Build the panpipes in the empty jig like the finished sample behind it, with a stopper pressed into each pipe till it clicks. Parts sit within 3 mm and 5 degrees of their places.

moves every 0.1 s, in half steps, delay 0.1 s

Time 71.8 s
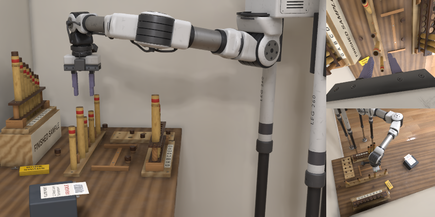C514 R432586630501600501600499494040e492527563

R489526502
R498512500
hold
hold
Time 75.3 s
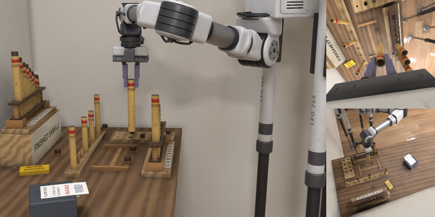C514 R479576631499600501600501494023e510516545

R581490501
R553500502
R524510503
R508510501500500498500
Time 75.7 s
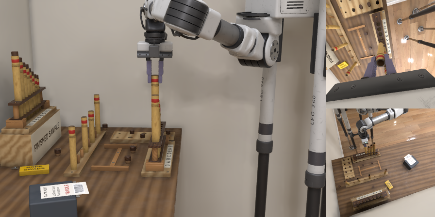C514 R494574632500600501600500494023e513515543

R502506500
hold
hold
hold
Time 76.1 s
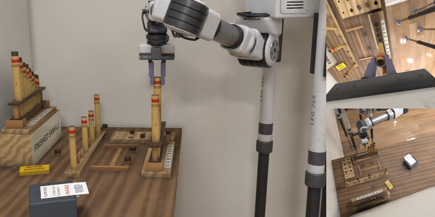C514 R494576632500600501600500494023e512515543

R498506498
R499512494
R499514494
R499514496
R500514498
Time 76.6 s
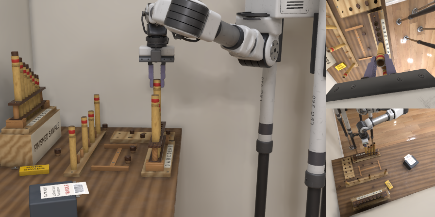C514 R494578631500600501600500494023e513516542

R500512498
hold
hold
hold
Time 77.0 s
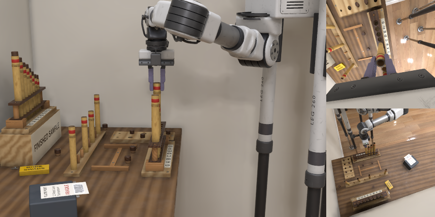C514 R494580630500600501600500494023e513517542

hold
R500510502
R500524502
R502540502
R502550500
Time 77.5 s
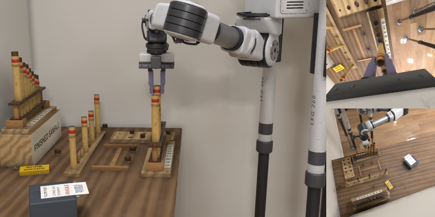C514 R494585631501600501600499494023e512519542

R500548500
R500538500
R500534500
R500534500
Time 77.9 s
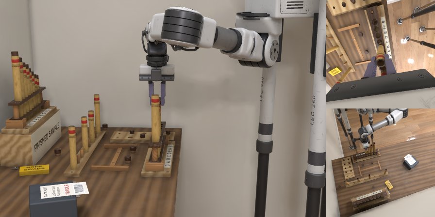C514 R494594631501600501600500494023e510523543

R500532500
R500524498
R500512498
R500504500
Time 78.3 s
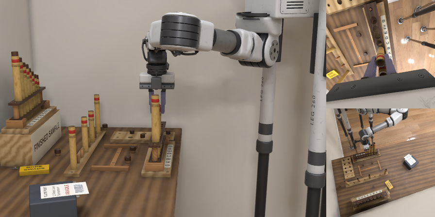C514 R494599631500600501600500494023e509525543

hold
hold
R500502500500500500514
hold
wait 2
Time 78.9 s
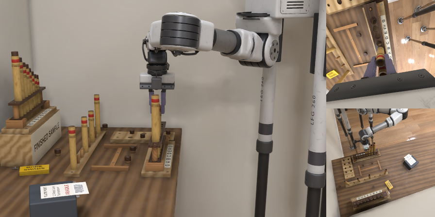C514 R494599631500600501600500494023e509525543

hold
hold
R500500500
R498488500
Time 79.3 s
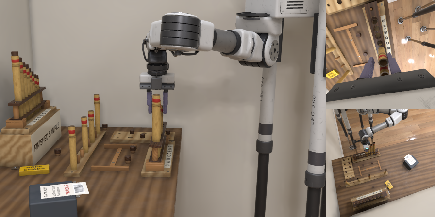C514 R494599631500600501600500494037e509525543

R498472500
R500460502500500500497
R497456506
R482466521
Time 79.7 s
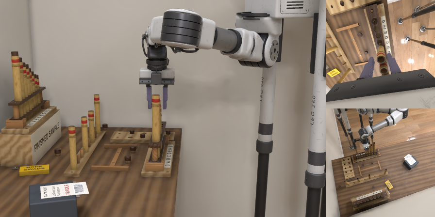C514 R494593631500600501600500494037e510522543

R463478542
R445490565
R434496579
R429500584
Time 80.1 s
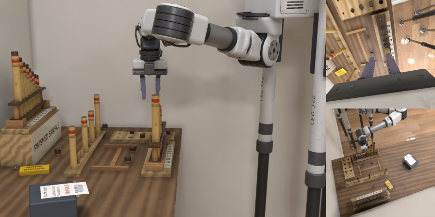C514 R485589641501600501600499494034e499520555

R427502584
R427504584
R427504586
R427504586
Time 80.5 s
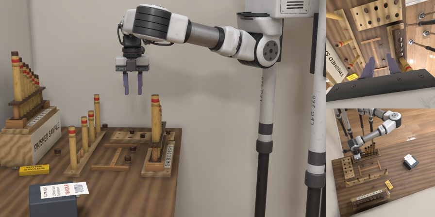C514 R469589660501600500600499494034e488522575

R427504584
R427504584
R427504584
R427504584
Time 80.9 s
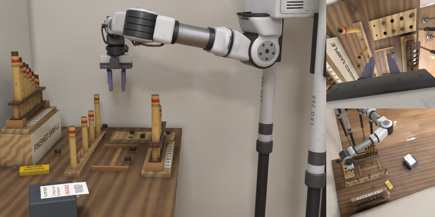C514 R453590678501600500600499494034e481526596

R427504582
R435508575
R445512565
R462516540
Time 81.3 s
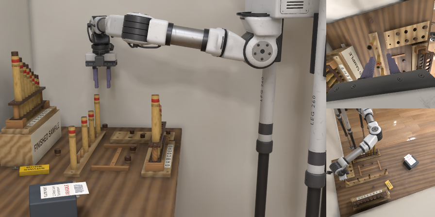C514 R439591695501600500600499494034e480530618

R480516519
R491510504
R498504502
hold
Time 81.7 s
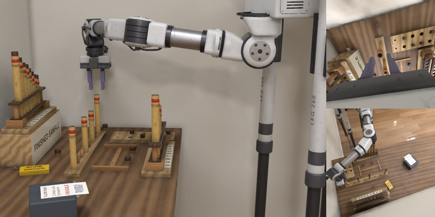C514 R435594699501600500600499494034e481532621

hold
R498510500
R498522500
R498536500
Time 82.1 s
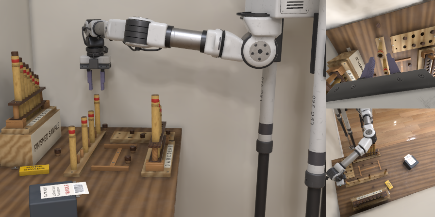C514 R434595699500600500600500494034e480533621

R498544500
R498540500
R500528500
R500516498
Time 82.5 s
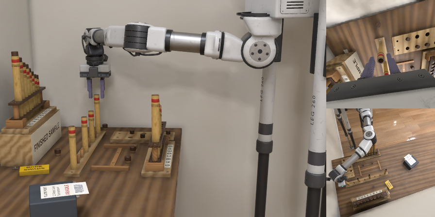C514 R434603699501600500600499494034e480537622

hold
R500500500
R500498502500500500482
hold
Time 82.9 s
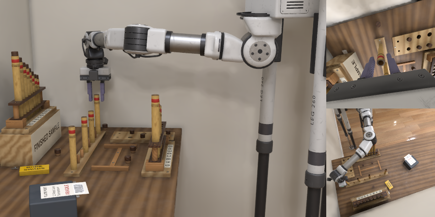C514 R434605699501600500600499494034e480537622

R500500500
hold
hold
hold
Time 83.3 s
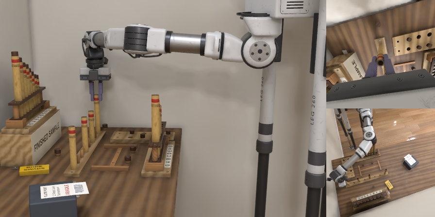C514 R434605699501600500600500494019e480537622

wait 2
R500486500
R500470500
R500456500
R505452497
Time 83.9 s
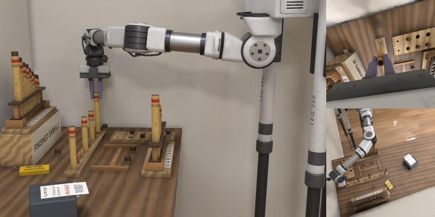C514 R434600699501600500600500494019e480535621

R515456485
R531466467
R549470448
R566474433
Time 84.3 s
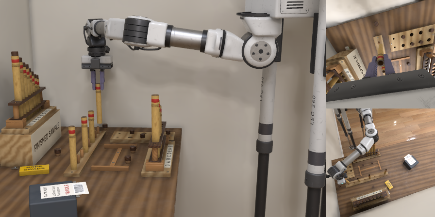C514 R439592694500600500600500494019e480529611

R573478424
R576480423
R576482423
R578482423
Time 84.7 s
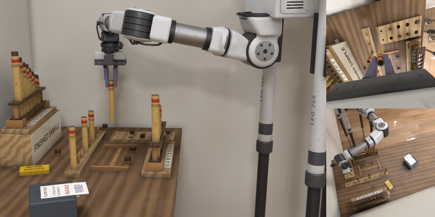C514 R455587678500600501600500494019e483522589

R578482423e529482412
R576480423e533488415
R576482423
R576482423
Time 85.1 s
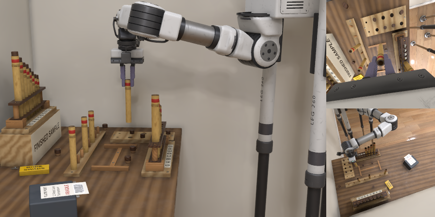C514 R471582661500600501600500494019e490519570

R576482423
R573482424
R568488434
R556494443
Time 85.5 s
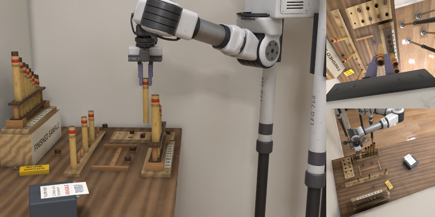C514 R488579645500600501600500494019e502516554

R535504464
R518510483
R505510495
hold
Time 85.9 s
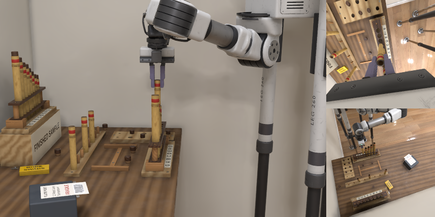C514 R494580638500600501600500494019e506517549

hold
hold
hold
R500506498
R501512494
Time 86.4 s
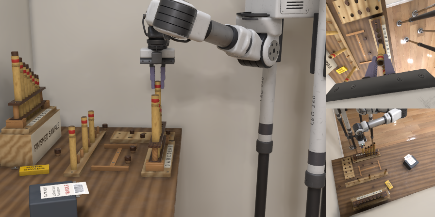C514 R494580638501600501600500494019e506517549

R501516494
R499516496
R498514498
R500510500
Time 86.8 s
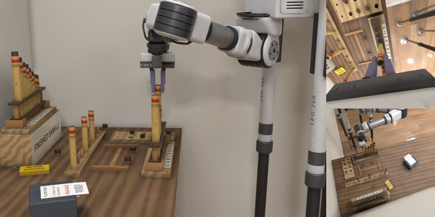C514 R495584637501600501600499494019e506519548

R500506500
hold
hold
hold
R500510500
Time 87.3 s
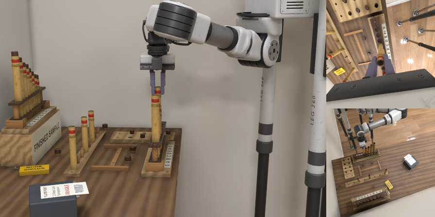C514 R495584637501600501600499494019e506519548

R500522500
R500538502
R500550502
R500548500
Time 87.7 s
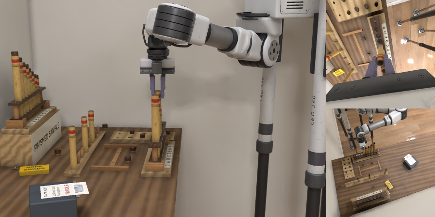C514 R494591638501600501600499494019e504522548

R500538500
R500534498
R500534498
R500530500
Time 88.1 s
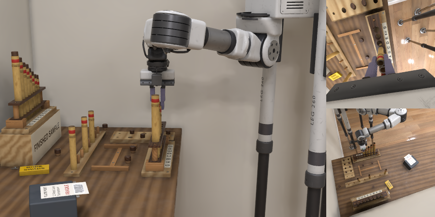C514 R495599637501600501600499494019e503526549

R500524500
R500512500
R500504500
hold
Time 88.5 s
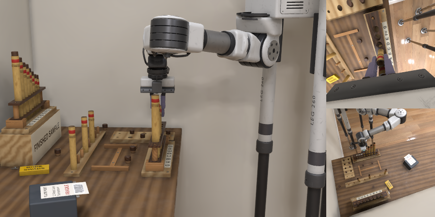C514 R495603637501600501600499494019e502527549

hold
R500500500500500500514
hold
hold
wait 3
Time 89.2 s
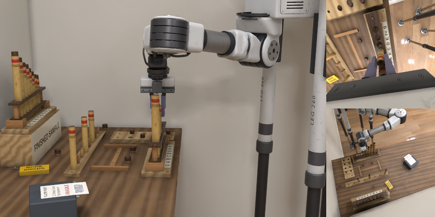C514 R495603637501600501600499494033e502527549

R500494500
R500482500
R498464500
R498446500
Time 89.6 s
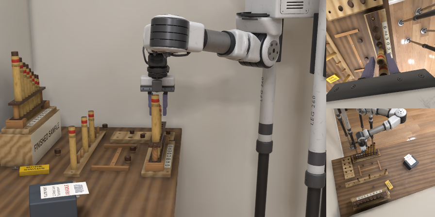C514 R495601637501600501600499494033e503525549

R485442491500500500503
R465450481
R441468468
R420488458
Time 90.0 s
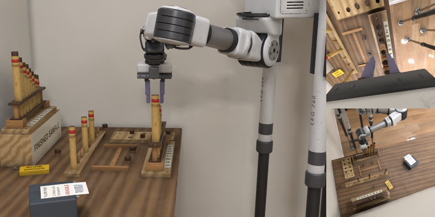C514 R489589635500600501600500494036e507521546

R409502454
R405508451
R406510449
R405510451
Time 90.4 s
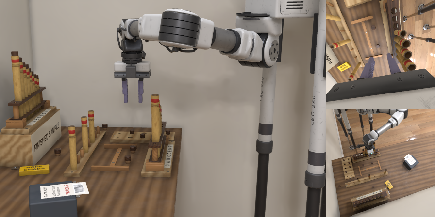C514 R470590624501600501600499494036e509525543

R405512451
R405512451
R407510452
R407510454
